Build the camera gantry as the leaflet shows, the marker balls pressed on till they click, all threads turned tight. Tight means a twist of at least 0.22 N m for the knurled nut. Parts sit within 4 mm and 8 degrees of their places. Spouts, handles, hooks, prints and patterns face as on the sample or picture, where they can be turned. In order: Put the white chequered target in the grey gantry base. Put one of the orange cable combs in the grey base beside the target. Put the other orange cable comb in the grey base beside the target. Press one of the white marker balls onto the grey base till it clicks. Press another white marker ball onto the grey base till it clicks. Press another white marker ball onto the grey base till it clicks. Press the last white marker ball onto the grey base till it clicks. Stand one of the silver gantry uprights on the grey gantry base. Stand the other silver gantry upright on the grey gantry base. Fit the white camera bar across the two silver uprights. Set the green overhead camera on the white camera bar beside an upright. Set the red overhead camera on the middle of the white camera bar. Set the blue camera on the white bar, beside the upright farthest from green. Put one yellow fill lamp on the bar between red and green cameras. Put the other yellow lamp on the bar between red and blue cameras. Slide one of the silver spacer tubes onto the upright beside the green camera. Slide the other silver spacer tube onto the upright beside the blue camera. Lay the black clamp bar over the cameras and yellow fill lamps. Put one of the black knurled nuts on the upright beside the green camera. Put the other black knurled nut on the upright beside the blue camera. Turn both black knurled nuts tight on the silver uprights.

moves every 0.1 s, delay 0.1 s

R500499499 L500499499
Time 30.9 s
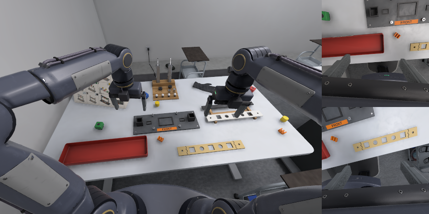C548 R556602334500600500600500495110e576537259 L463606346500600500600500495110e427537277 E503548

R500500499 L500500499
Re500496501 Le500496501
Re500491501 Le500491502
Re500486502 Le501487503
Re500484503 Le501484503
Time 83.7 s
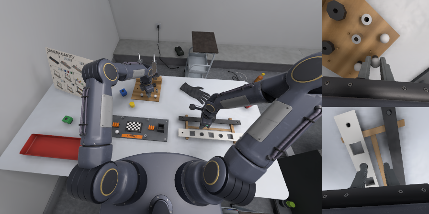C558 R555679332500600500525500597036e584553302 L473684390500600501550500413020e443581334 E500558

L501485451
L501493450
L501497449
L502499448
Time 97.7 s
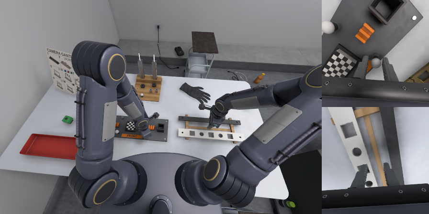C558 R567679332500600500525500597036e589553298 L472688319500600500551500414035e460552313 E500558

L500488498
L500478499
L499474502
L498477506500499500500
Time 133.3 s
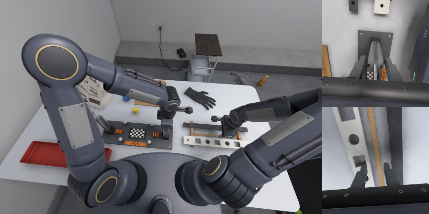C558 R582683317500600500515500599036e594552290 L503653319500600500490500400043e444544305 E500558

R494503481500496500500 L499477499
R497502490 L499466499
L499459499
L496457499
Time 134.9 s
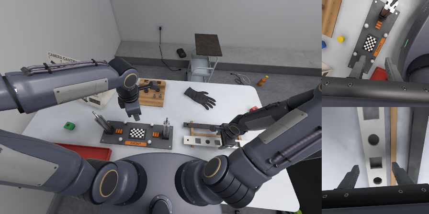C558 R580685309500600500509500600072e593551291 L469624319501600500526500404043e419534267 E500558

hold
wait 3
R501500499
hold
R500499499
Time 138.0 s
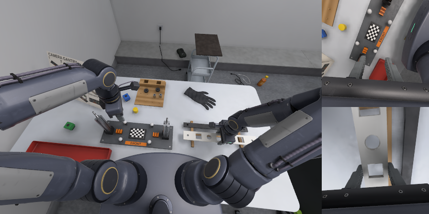C558 R576677311501600500509500600051e590548288 L450623317500600500526500403043e416534256 E500558

R486449508 L447500491
R487449508500500500500 L447500490
R486447508 L445500490
R485448508 L446500490
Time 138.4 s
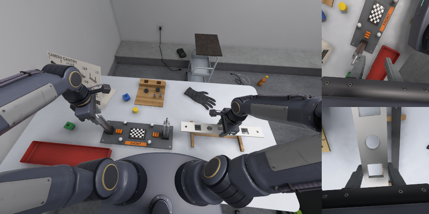C558 R571654315501600500508500600051e581537267 L427623314500600500526500403043e418535243 E500558

R486448508 L446501490
R486451508 L446501489
R484461507 L447501489
R480472506 L446501490
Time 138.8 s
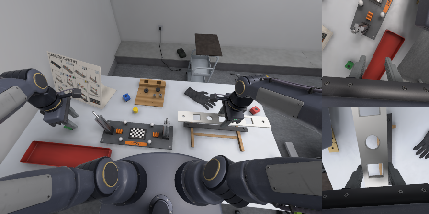C558 R564633319501600500508500600051e573533253 L404623309500600500526500403043e421534239 E500558

R469486506 L447502490
R457495506 L447502490
R449499505 L448502490
R447499503 L452503491
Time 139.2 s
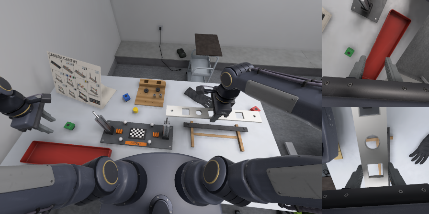C558 R549627321501600500509500600051e574534255 L381624305500600500526500403043e421534245 E500558

R446499502 L462502493
R447499502 L475501495
R447498502 L488500497
R445498502e491509550 L496500499
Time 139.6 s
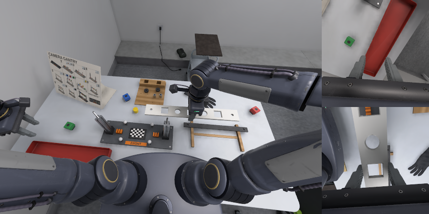C558 R525627322501600500508500600051e577536271 L366625302500600500526500403043e418534253 E500558

R446498501e485510549
R446499500
R446499500
R447499500
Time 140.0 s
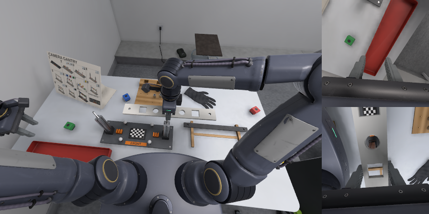C558 R501627322501600500508500600051e570540292 L366626302500600500526500403043e418534254 E500558

R447500500
R446502500
R446503499
R449502499
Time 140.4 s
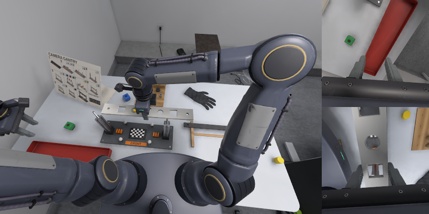C558 R478627323501600500509500600051e552544305 L366626302500600500526500403043e418534254 E500558

R457502499
R466503500
R481508500500500502500
R493511499
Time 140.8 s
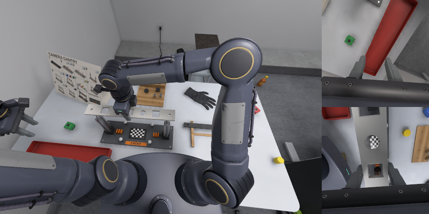C558 R460629323501600500508500600051e536549311 L366626302500600500526500403043e419534254 E500558

R500508499
hold
hold
hold
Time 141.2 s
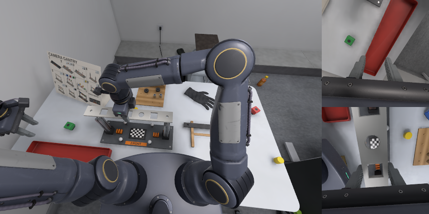C558 R459632323500600499509501600051e534551312 L366626302500600500526500403043e419534253 E500558

hold
hold
R502498499 L503499499
hold
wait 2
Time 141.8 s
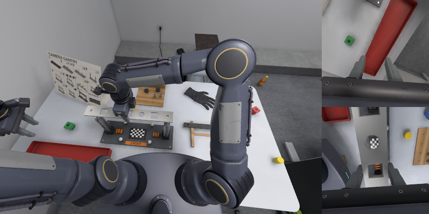C558 R459632323500600500509501600051e534550312 L367626302500600500526500403043e419534253 E500558

hold
R502501500
R503503500501501500500
R502504500e500503503
R501504499
R501505499
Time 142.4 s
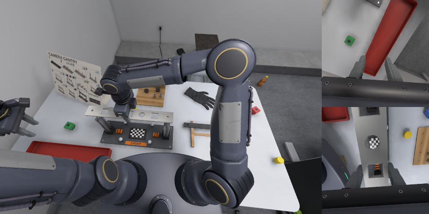C558 R460633323500600500509500600051e534551313 L367626302500600500526500403043e419534253 E500558

R501504499
R501504499
R501504499
R501504499
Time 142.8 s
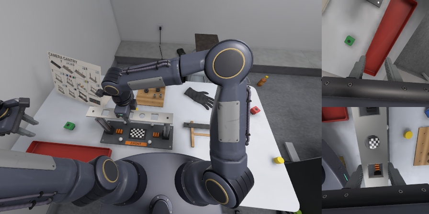C558 R460636323500600500509500600051e534552313 L367625302500600500526500403043e419534253 E500558

hold
hold
hold
R501507499
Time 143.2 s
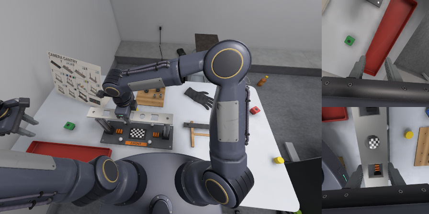C558 R460637323500600500509500600051e533552314 L367625302500600500526500403043e419534253 E500558

R501515499
R501519499
R501518499
R501517498
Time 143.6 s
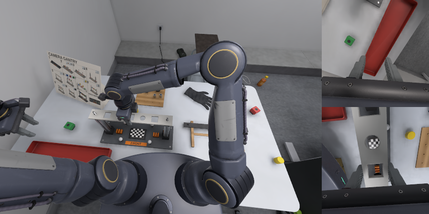C558 R460643323500600500509500600051e532554315 L367626302500600500526500403043e419534253 E500558

R501515498
R501509499
hold
hold
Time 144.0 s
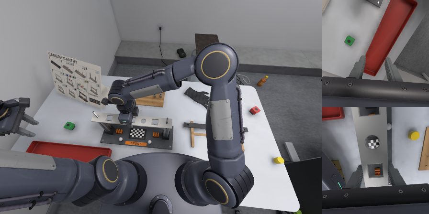C558 R460649323499600500509500600051e530556317 L367626302500600500526500403043e419534253 E500558

hold
R501500499500500500513 L498509505500494500520
R501501499 L495520512500488500500
L492528517500484500500
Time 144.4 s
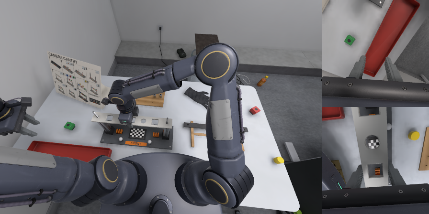C558 R460649323499600500509500600051e530556317 L366628304500600500532500405043e418534255 E500558

L491532519500482500500
L491534520501481500500
R501498499 L492534520501481500500
R501488499 L492534519500481501500
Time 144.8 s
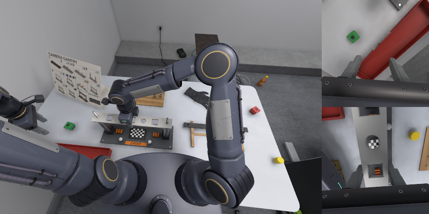C558 R460649323499600500509500600051e530556317 L362643312501600500556500417063e412537270 E500558

R502478499500500500507 L491534519500481501500
R508476500500501500500 L491532519501482500500
R516477502500502499500 L491533519501482500500
R529479505500504499500 L492534520500481500500
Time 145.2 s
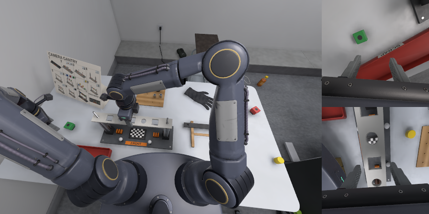C558 R462641323500600500510500599064e533553315 L357658321501600500577499436063e405545286 E500558

R540481508500506500500e537488491 L492533520500481501500
R548481509500507500500 L491533520500481501500
R550481509500507500500 L491532519501482500500
R549481509500508500500 L493527516501485500500
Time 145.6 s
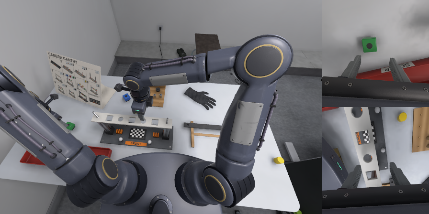C558 R479633327500600500519500598062e548547310 L353673330500600500592499461063e400557299 E500558

R549483508500508500500 L495520511500489500500
R550487508500507499500 L498509505500494501500
R551492509500507499500 L500502501
R552497510500508500500
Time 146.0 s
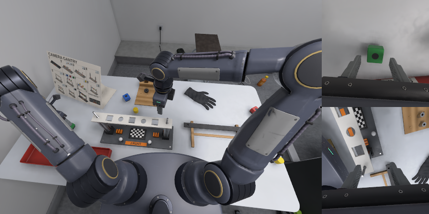C558 R501626331500600500530500595062e564542298 L351681334500600500597500474063e397565306 E500558

R551503510499508500500
R550509510500507499500
R551514510500507499500
R549516509500507500500
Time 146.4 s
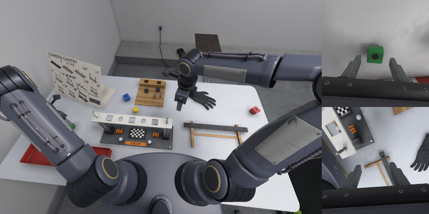C558 R522629336500600500541500591062e574540288 L351681334500600500597500474063e397565306 E500558

R549517508500507500500
R548517509501507500500
R549519509501508499500
R549518509500507499500e513506500
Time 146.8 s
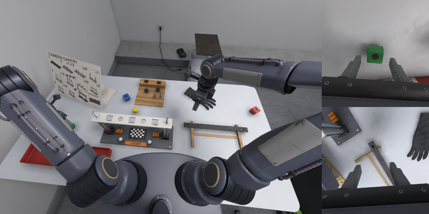C558 R543637341500600500551500586062e579540283 L351681334500600500596500474063e397565306 E500558

R549518509500507500500
R549518509500507500500
R548518509500507500500
R548518509500507500500
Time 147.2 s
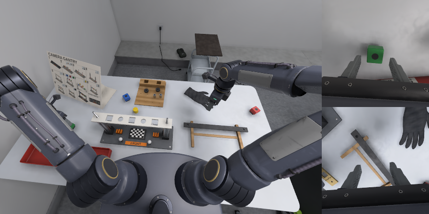C558 R564645345500600499560501580062e585543283 L351681334500600500596500474063e397565306 E500558

R548518509501508499500
R548518509501508499500
R548518509500507500500
R548518509500507500500
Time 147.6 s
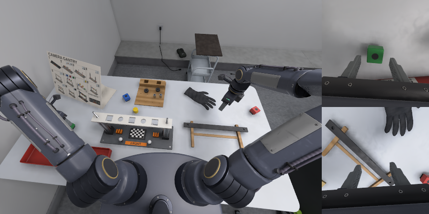C558 R586653350500600500569500573062e590547286 L351681334500600500596500474063e397565306 E500558

R548517509501507499500
R549518509501507499500 L500499499
R547518509500507500500
R547518509500507500500e519525510
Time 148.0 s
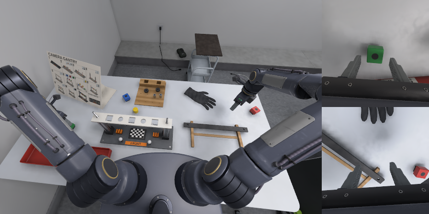C558 R606661354500600500576500565062e597555291 L351681334500600500596500474063e397565306 E500558

R548517509500507499500e519527510
R549518509501508499500
R548518509501508500500
R547518509500507500500
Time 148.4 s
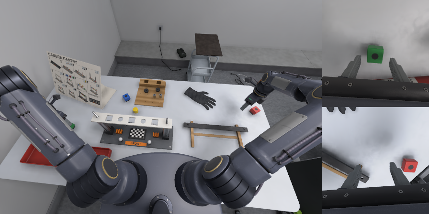C558 R627669358500600500583500556062e605566296 L351681334500600500596500474063e397565306 E500558

R547518509500507499500
R547517509501507499500
R544516508501506500500
R534512506500505500500
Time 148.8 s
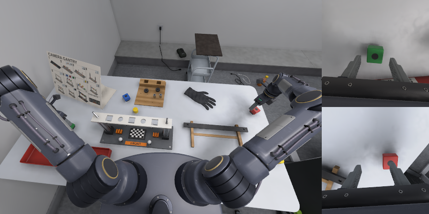C558 R648677363500600500588500547062e611582301 L351681334500600500596500474063e397565306 E500558

R523508504500504499500
R511503502
hold
hold
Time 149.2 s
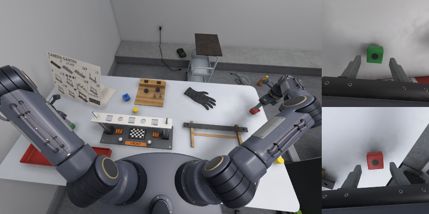C558 R656681364500600499590500543062e613594305 L351681334500600500596500474063e397565306 E500558

hold
hold
R499499500 L499500499
L498500499
R499499500
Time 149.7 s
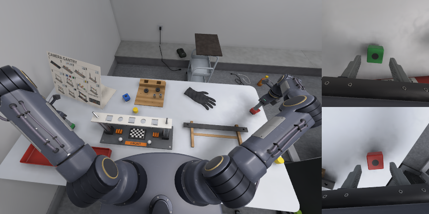C558 R656681365500600499590500543062e613594305 L350681334500600500596500474063e397565306 E500558

hold
hold
hold
R500507499 L500507499
R500515499 L500515499
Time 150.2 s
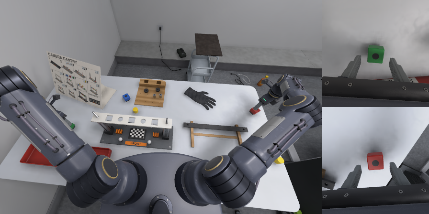C558 R656681365500600500590500543062e613594305 L350681334500600500596500474063e396566306 E500558

R500520499 L501520499
R500519499501500500500 L501519499
R500518499 L500517499
R500514499 L500514499
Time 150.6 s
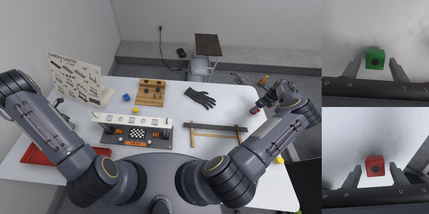C558 R656689365500600500590500543062e613599306 L350689334500600500596500474063e394570308 E500558

R500507499 L500508499
L500502499
hold
R500499499
R500499499500499500466 L499499499501500500466
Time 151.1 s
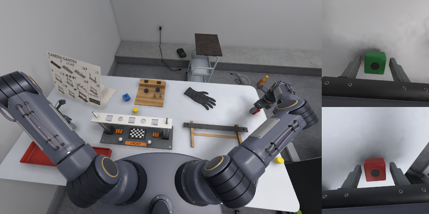C558 R656692365500600500590500543062e613601307 L350692334500600500596500474063e393573309 E500558

hold
R499499499500500500500
hold
hold
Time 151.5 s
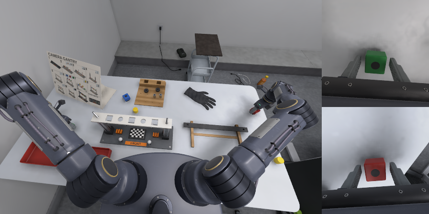C558 R656692365500600500590500544058e613601307 L350692334500600501596500474057e393573308 E500558

hold
hold
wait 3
R500491499 L504489499
R500481499 L509477499
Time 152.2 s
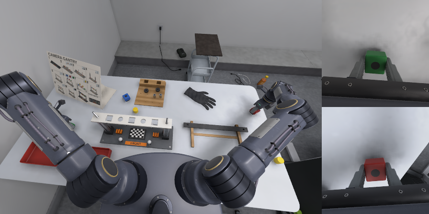C558 R656692365500600500590500544041e613601307 L350692334500600501596500474041e393573308 E500558

R500472499 L518466498
R500469499 L525461496499499499500
R500473499 L530457496
R500482499 L530457496500499500500
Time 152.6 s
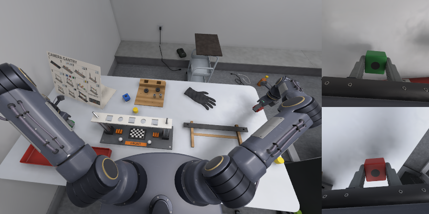C558 R656682365500600500590500544041e613594305 L358679333500600500597500474041e400561304 E500558

R500490500 L531456496500499500500
L530457496499499499500
L530456496499499499500
L530456496500499500500
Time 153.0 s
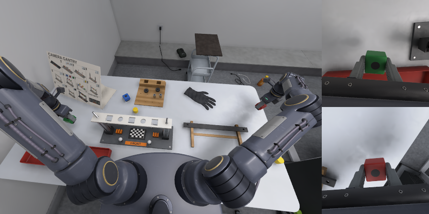C558 R656678365500600500590500544041e612592305 L371661332500600500597500476041e411546295 E500558

L530457496500498500500
L530457496
L530457496
L530458496499499499500
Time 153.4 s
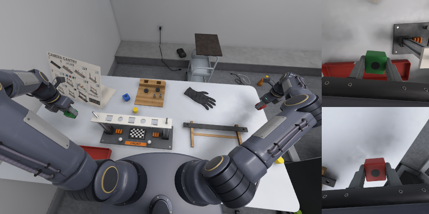C558 R656678365500600500590500544041e612592305 L384642331500600500597500478041e418536278 E500558

L532460496
L536464496500499500500
L542473495500498500500
L548482494
